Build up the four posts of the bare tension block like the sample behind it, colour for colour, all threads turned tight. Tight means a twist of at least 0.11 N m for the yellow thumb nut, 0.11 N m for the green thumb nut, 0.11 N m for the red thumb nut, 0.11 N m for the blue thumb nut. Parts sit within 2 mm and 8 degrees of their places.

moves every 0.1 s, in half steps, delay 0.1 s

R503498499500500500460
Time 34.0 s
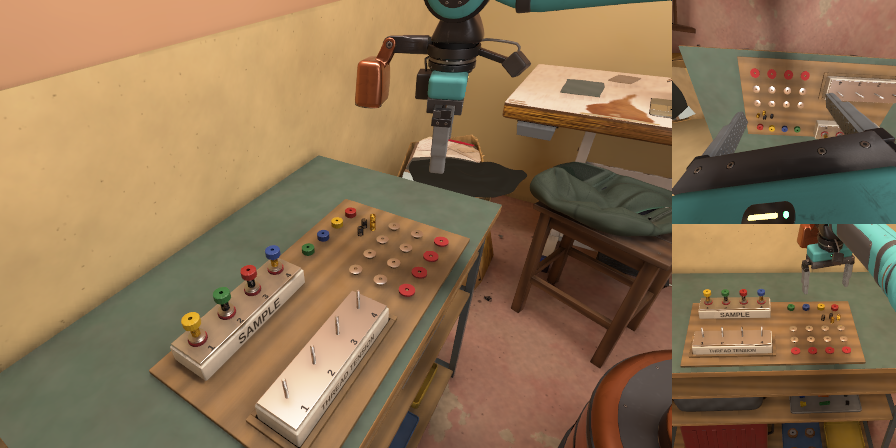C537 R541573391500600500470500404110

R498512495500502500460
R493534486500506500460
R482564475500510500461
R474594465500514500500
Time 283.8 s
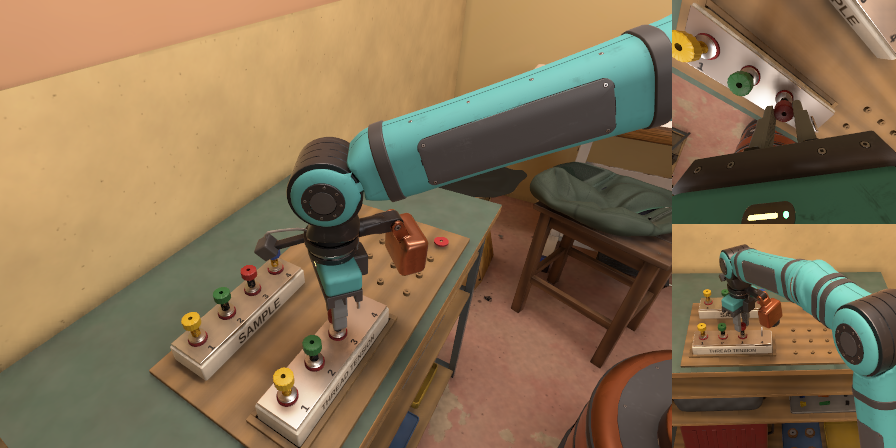C537 R498618348500600500479500598025

R502496501500506500500
hold
hold
hold
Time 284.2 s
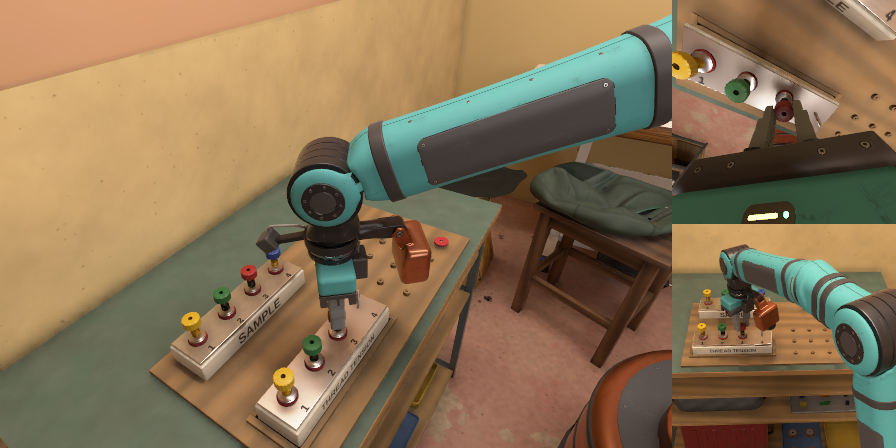C537 R498618348500600500488500599025

R502496501500500500510
hold
hold
hold
R502496501500476500500
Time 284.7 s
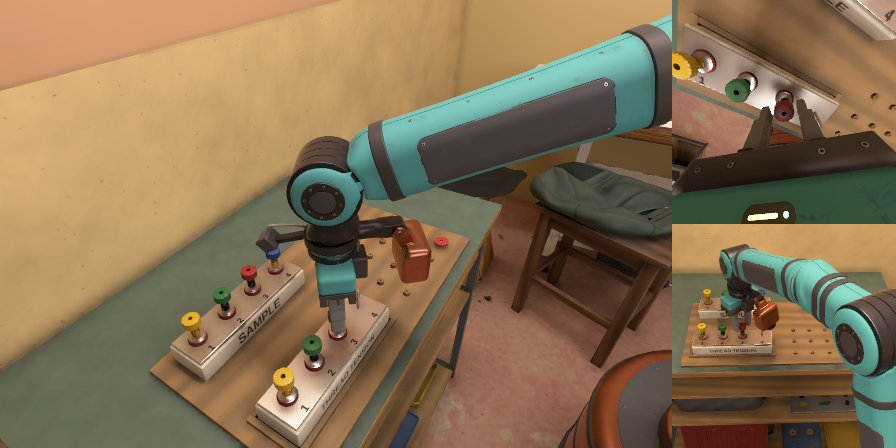C537 R498617348500600500488500599035

R502496501500436500500
R502496501499394502500
R502498501499370502500
R502498501499360502500
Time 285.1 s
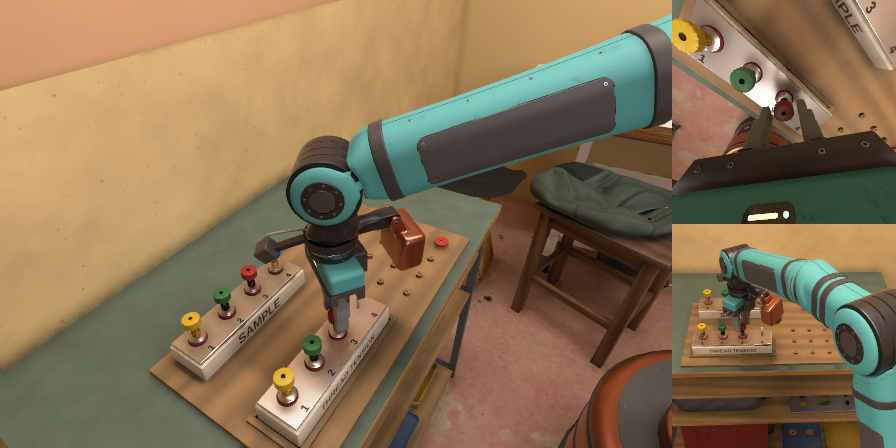C537 R498617348500600500456500590035

R502498501502358501500
R502498501502356501500
R502496501502356501500
R503496499500356500500
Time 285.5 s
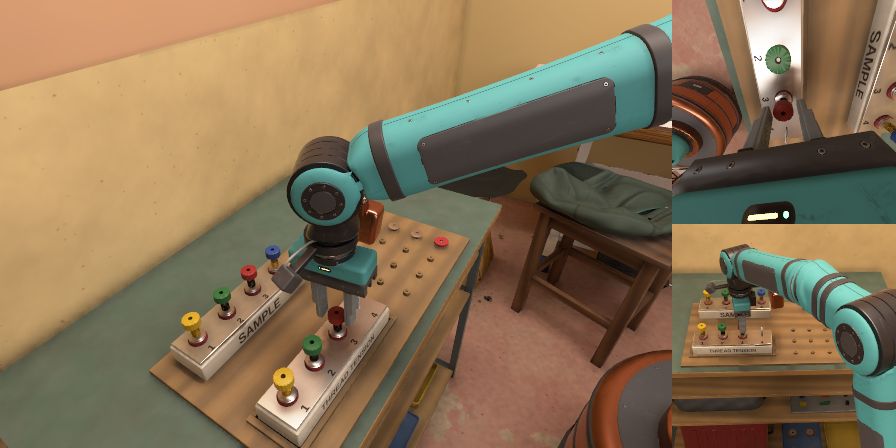C537 R498617348500600500406500533035

R503496499500356500500
R503498499500356500500
R502498501499358502500
R504498502499358502500
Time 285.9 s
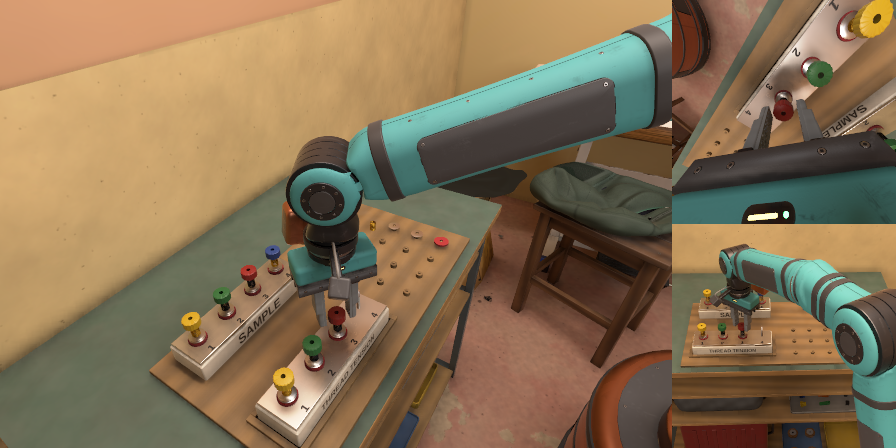C537 R498617348500600500410500457035

R504498502499358502500
R502496501500356500500
R502496501500356500500
R502496501500356500500
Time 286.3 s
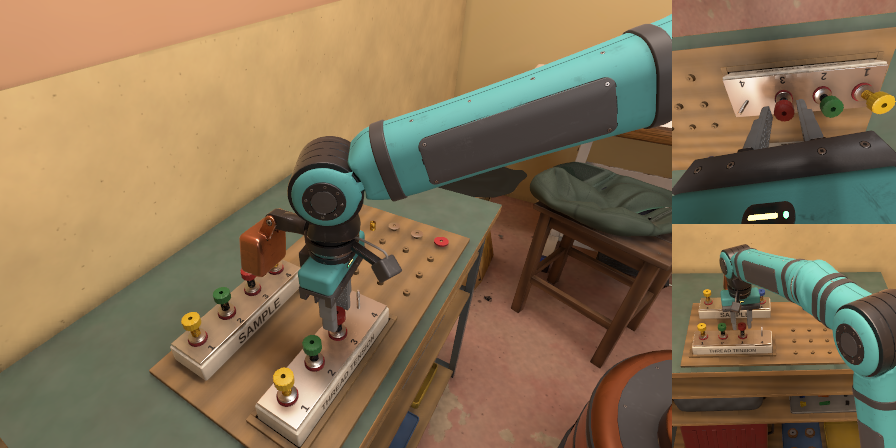C537 R498617348500600500466500406035

R502498501500356500500
R502498501499356502500
R502498501499358502500
R502498501500358500500
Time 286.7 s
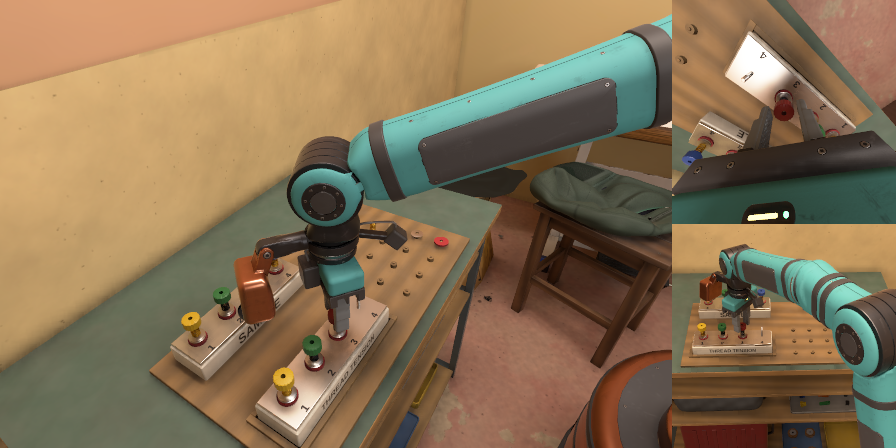C537 R498617348500600500542500409035

R502496501500358500500
R502496501500356500500
R502498501500356500500
R502498501500356500500
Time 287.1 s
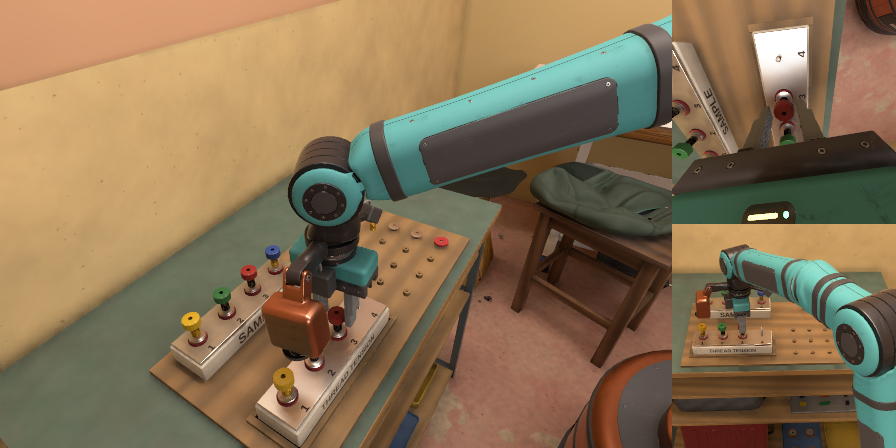C537 R498617348500600500594500465035

R502498501500356500500
R502498501500356500500
R502496501500358500500
R502496501500358500500
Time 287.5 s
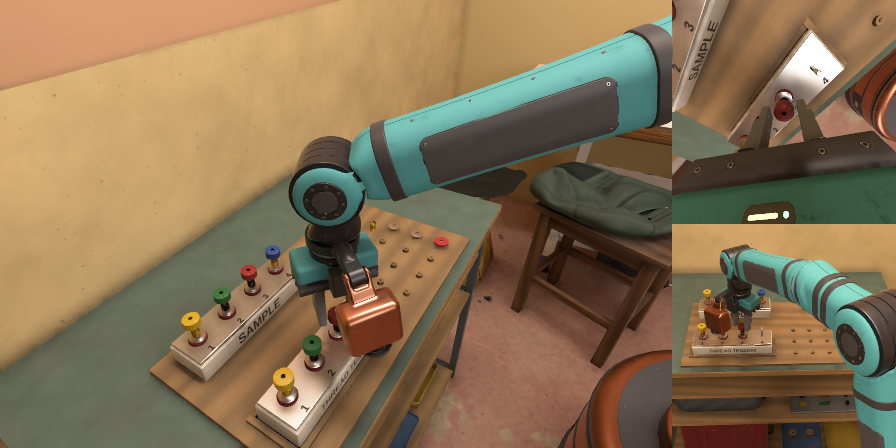C537 R498617348499600500591501542035

R502496501501358498500
R502498501501380498500
R502498501502420501500
hold
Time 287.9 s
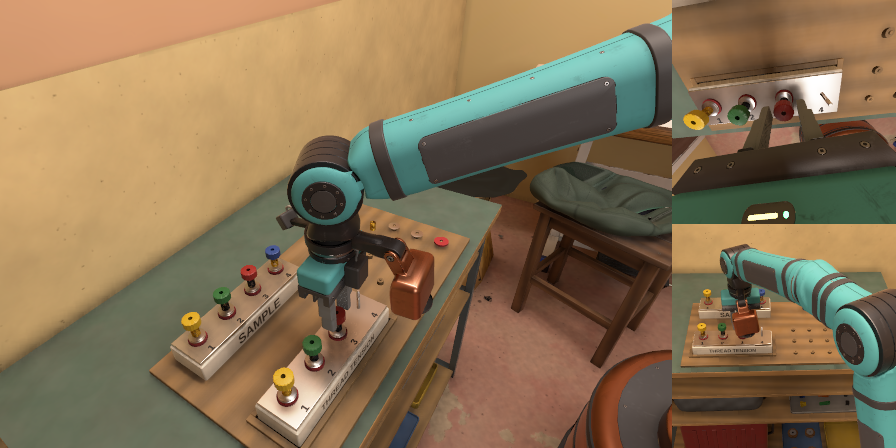C537 R498617348500600500540500592035

hold
R502496501500498500465
hold
hold
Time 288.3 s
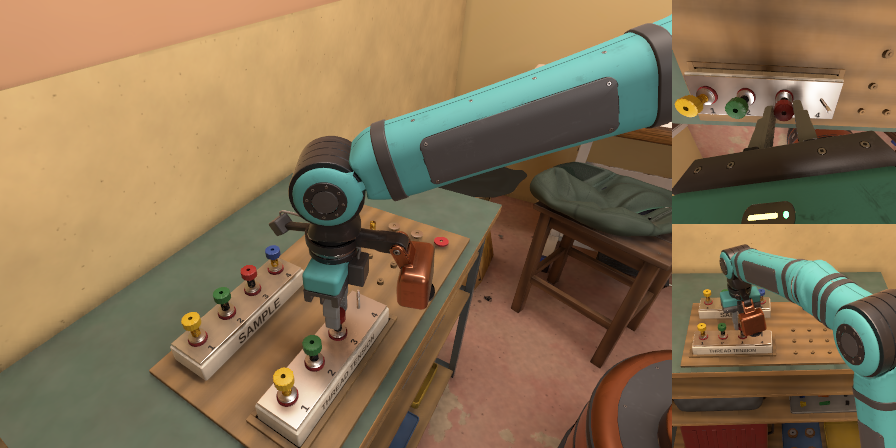C537 R498617348500600500530500595026

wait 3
R502498501500544500500
R502498501500588500500
R502498501500626500500
R502498501500638500500
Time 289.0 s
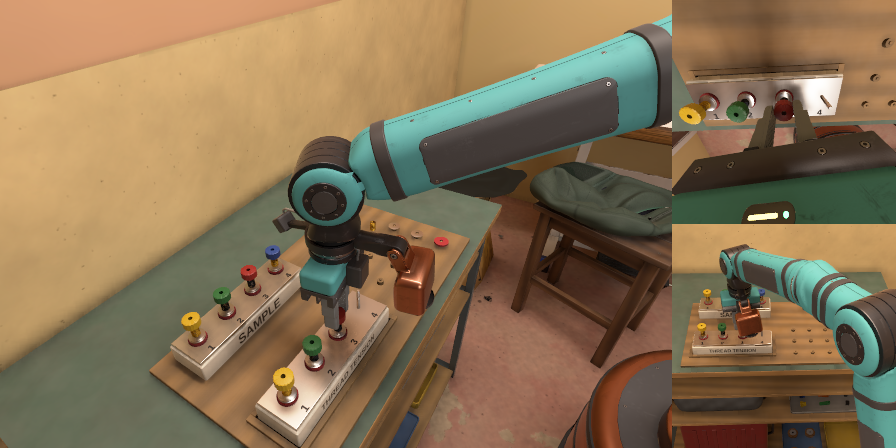C537 R498617348500600500546500589025

R502498501500642500500
R502498501500644500500
R502498501499644502500
R502498501499644502500
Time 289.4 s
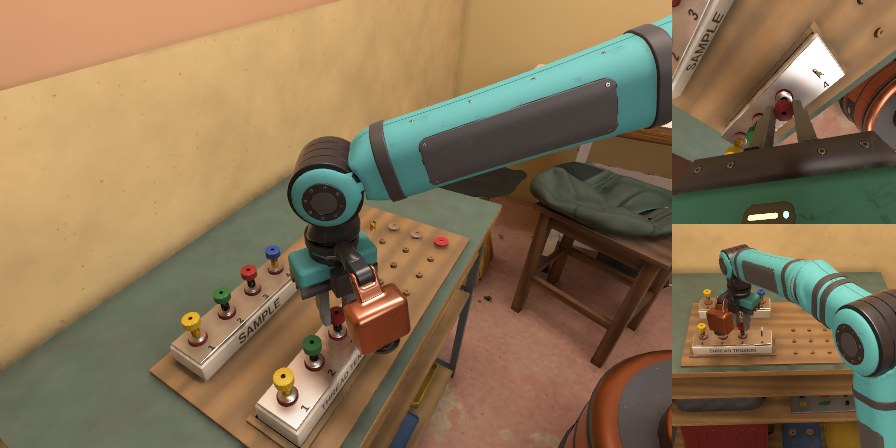C537 R498617348500600500595500532025

R502498501499644502500
R502498501499644502500
R502498501499644502500
R502496501499644502500
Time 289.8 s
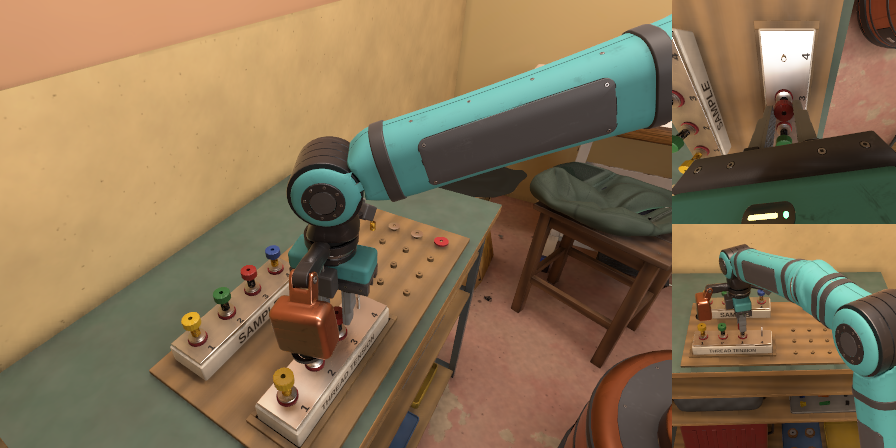C537 R498617348500600500590500456025

R502496501499644502500
R502496501499644502500
R502496501499644502500
R502496501500644500500
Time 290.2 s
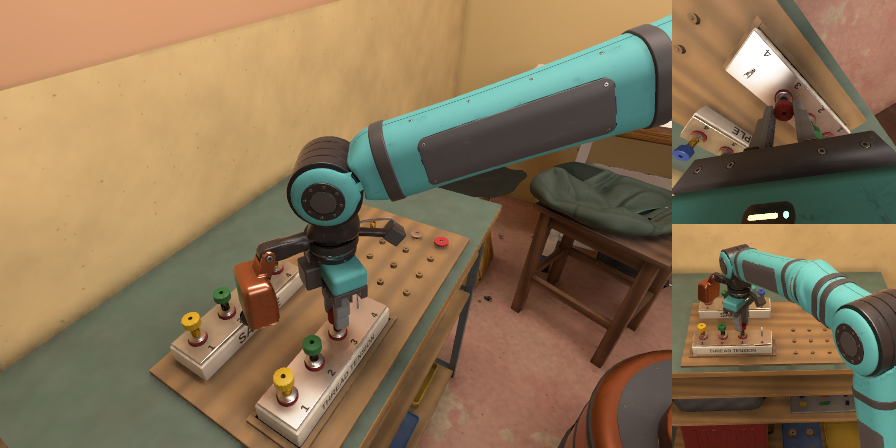C537 R498617348500600500533500406025

R502496501500644500500
R502496501500644500500
R502496501500644500500
R502496501500646500500
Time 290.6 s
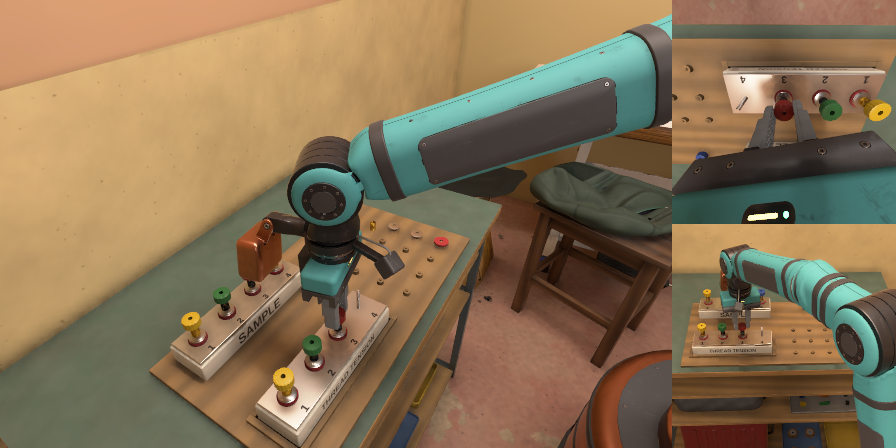C537 R498617348500600500456500410025

R502496501500646500500
R502496501500644500500
R502496501500644500500
R502496501500644500500
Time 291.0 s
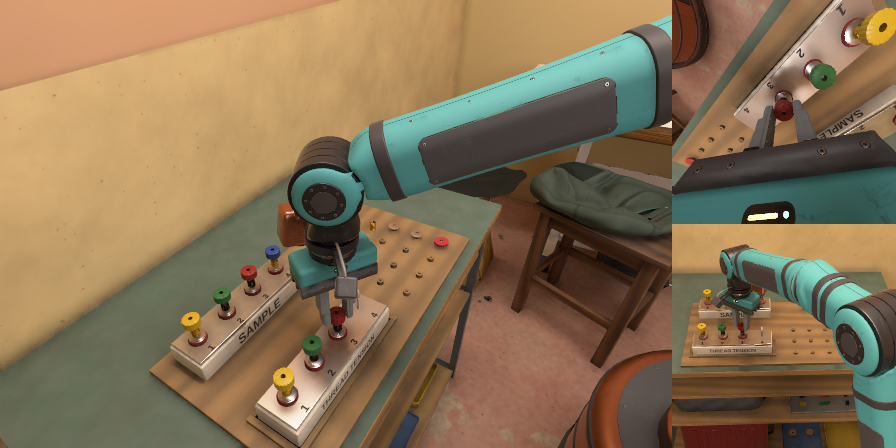C537 R498617348500600500405500468025

R502496501500644500500
R502496501500642500500
R502496501500626500500
R502496501500606500500
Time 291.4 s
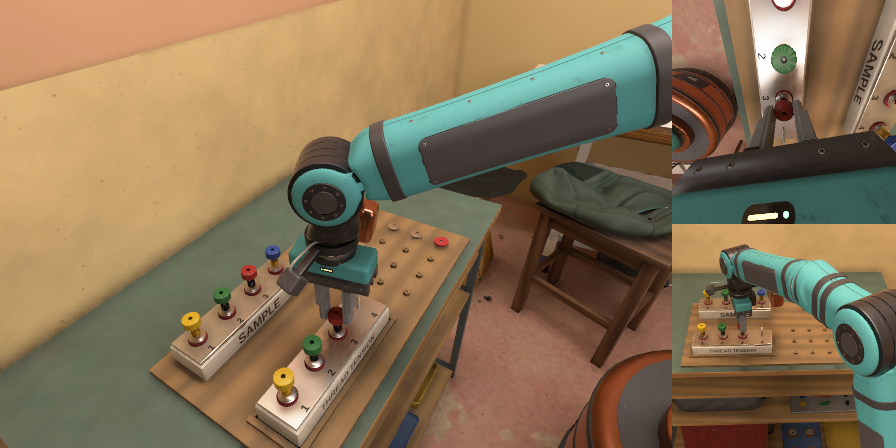C537 R498617348500600500410500544025

R502496501500582500500
R502496501500562500500
R502496501500538500500
hold
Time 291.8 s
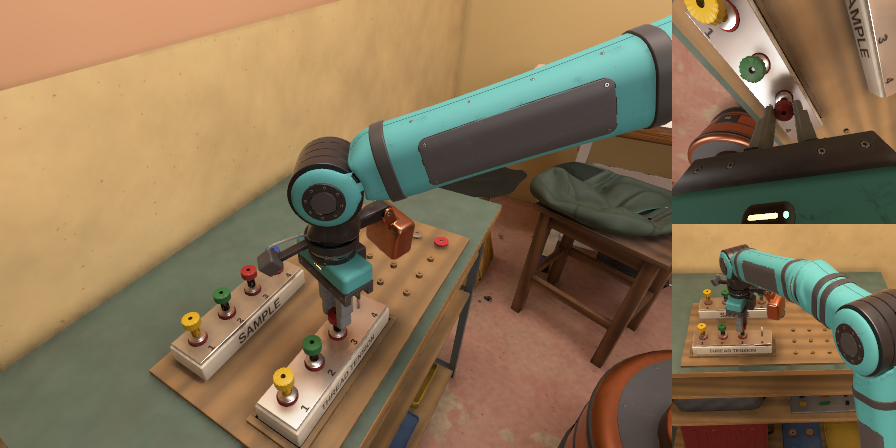C537 R498617348500600500443500582025

hold
hold
hold
R502496501499502502513
hold
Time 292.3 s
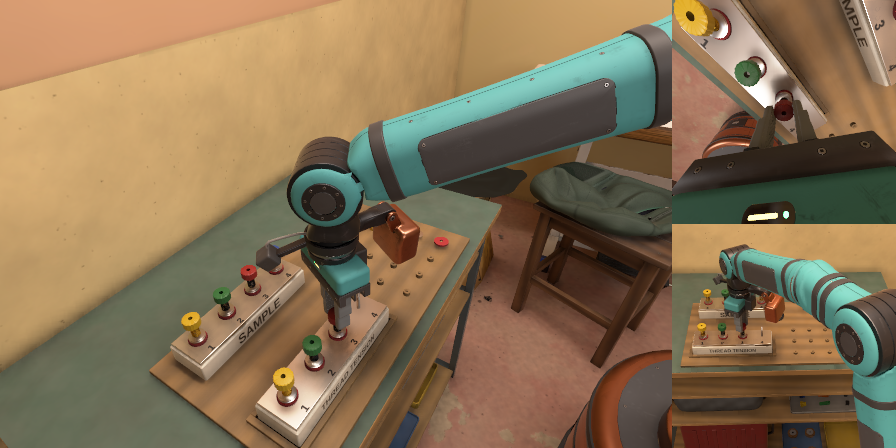C537 R498617348500600500450500586025

hold
hold
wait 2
R503474503
R509454508
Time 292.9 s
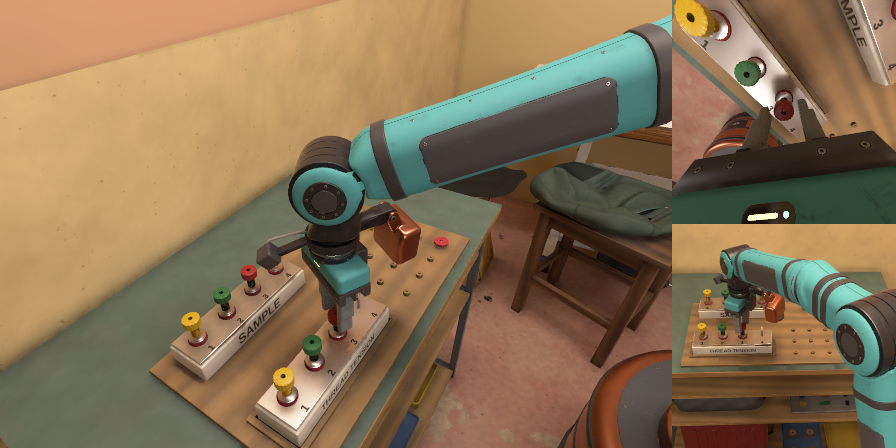C537 R498617348500600500450500587038

R524446526
R538458543500498500500
R548478556500486500500
R549490558500474500503
